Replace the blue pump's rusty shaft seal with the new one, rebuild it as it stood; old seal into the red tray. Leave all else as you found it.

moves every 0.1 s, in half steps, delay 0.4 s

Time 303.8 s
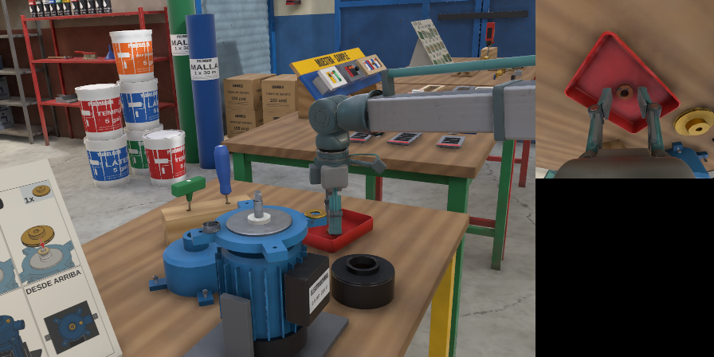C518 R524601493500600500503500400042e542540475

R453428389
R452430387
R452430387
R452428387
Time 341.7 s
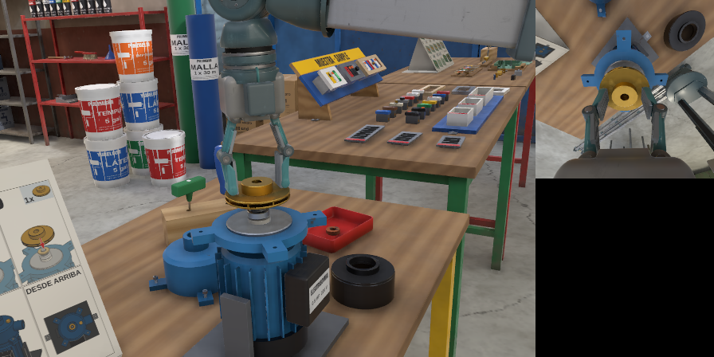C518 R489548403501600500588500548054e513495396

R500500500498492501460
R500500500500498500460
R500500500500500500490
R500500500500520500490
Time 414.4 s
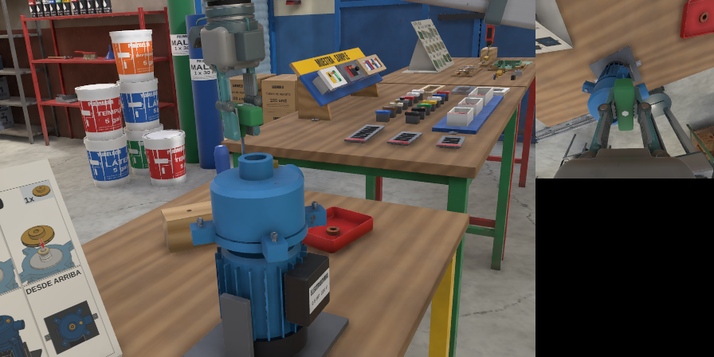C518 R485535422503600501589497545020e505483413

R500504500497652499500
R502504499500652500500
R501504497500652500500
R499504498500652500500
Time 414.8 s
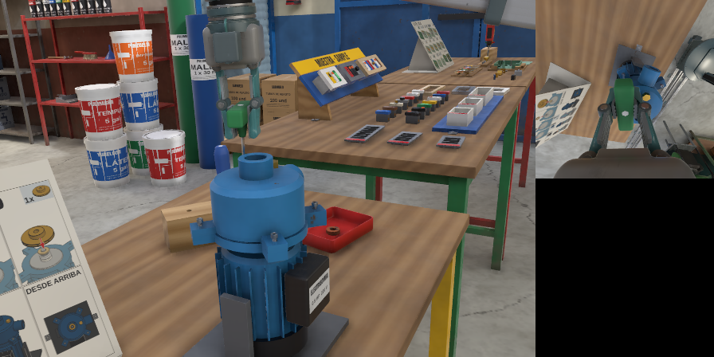C518 R485535422502600498592497461020e506483414

R499504498498652501500
R499504498498652501500
R499504498500652500500
R497504499500652500500
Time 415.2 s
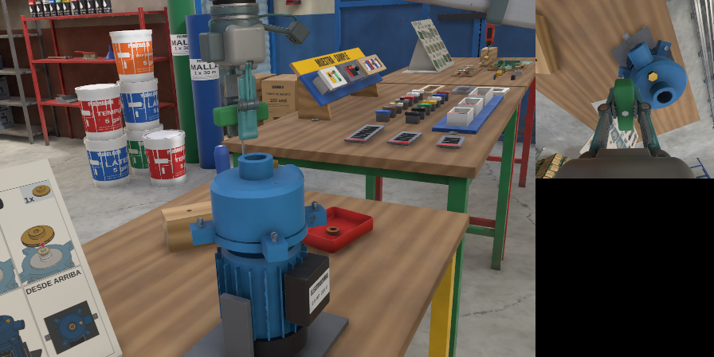C518 R485535422500600497528497404020e508483414

R497504499500652500500
R498504501498652501500
R498504501498652501500
R498504501498652501500
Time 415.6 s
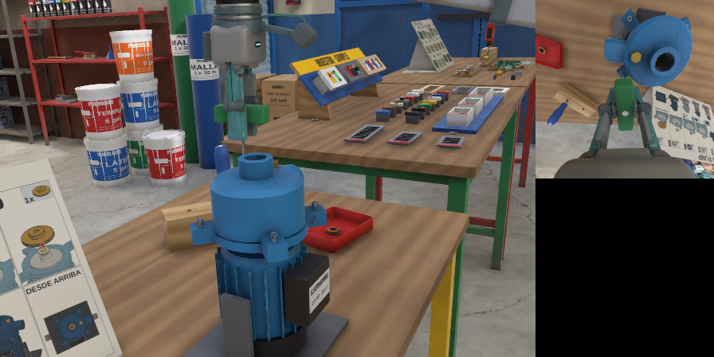C518 R485535422497600499444497417020e509483413

R498504501500652500500
R498504501500652500500
R498504501500652500500
R500504500500652500500
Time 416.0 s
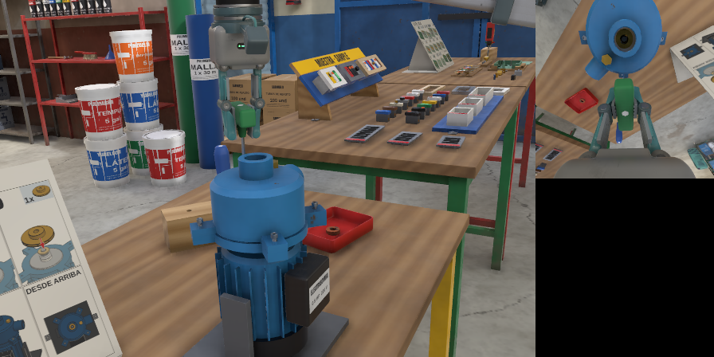C518 R485535422497600501400497491020e509483412

R501504502500652500500
R501504502500650500500
R501504502500638500500
R500502500500618500500
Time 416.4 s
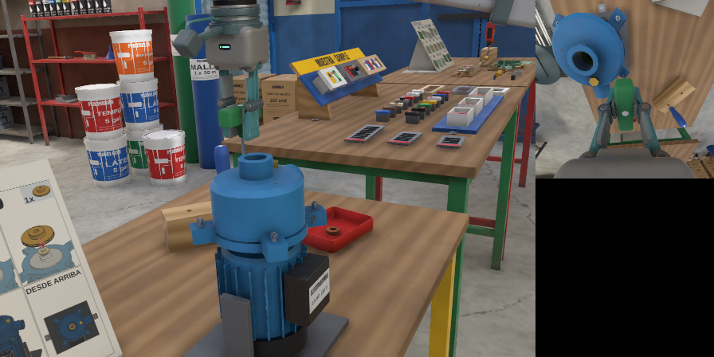C518 R484535422499600503430497571020e508483411

R500494500500578500500
R500484500500534500500
R500482500500476500500
R500488500500426500500
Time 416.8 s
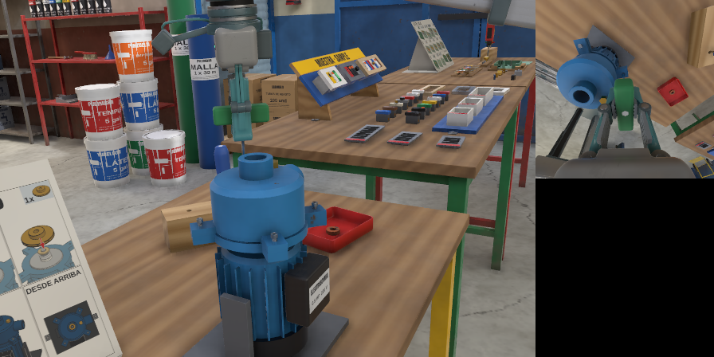C518 R484535422501600503503497600020e507483411

R500496500500388500500
R499500498500366500500
R501500497500356500500
R502500499500352500500
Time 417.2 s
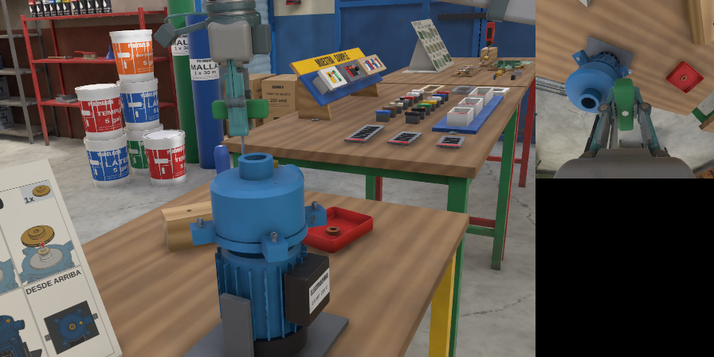C518 R484533422501600503501497600020e506481411

R500500500500350500500
R500500500500350500500
R502500499500350500500
R502500499500350500500
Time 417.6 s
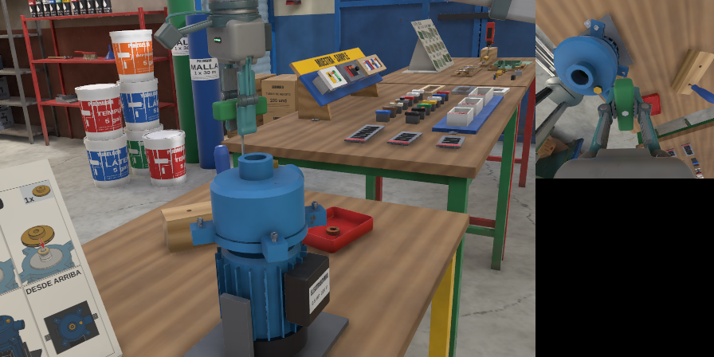C518 R484533422498600503429497570020e508481411

R502498499500350500500
R500498500500350500500
R501500502500350500500
R501500502500350500500
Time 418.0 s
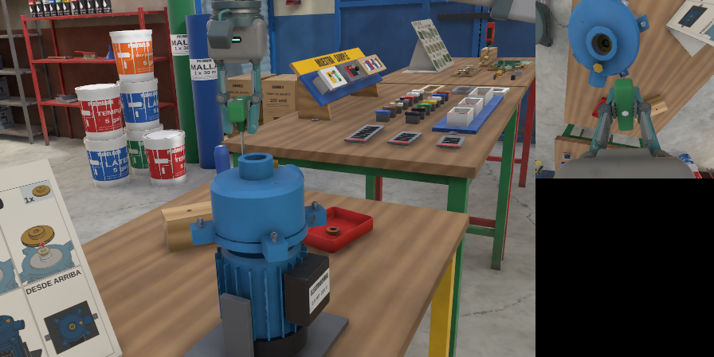C518 R484533422497600501401497489020e509482412

R501500502500348500500
R500500500500348500500
R500500500500350500500
R500500500500350500500
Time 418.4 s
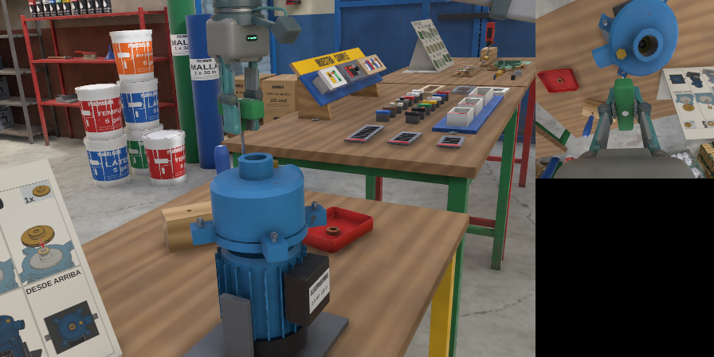C518 R485533422497600498445497417020e509481414

R500498500500350500500
R500498500500348500500
R501500502500350500500
R501500502500350500500
